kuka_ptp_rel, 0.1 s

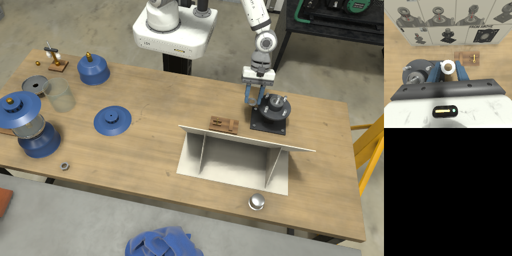R joints -62 35 106 -40 31 -94, 399 476 168, 41 6 -91, 15 -99 0, 37. Torso joints 614. Base. Camera 1130 418 989, -54 -13 -83, -28 96 4

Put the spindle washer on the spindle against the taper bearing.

PTP_REL {A1 -1.65, A2 0.50, A3 -2.56, A4 1.71, A5 1.93, A6 -1.56}
GRIP(26.9)
